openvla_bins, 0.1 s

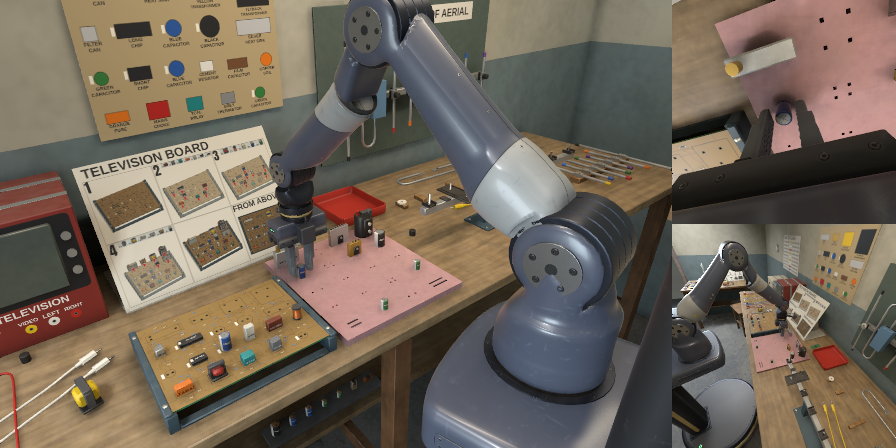R -74 90 983, 4 88 47, 82 -29 49, 28. Base. Camera 564, -4 -88 -47

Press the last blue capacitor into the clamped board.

128 128 128 128 128 128 66 128 128 128
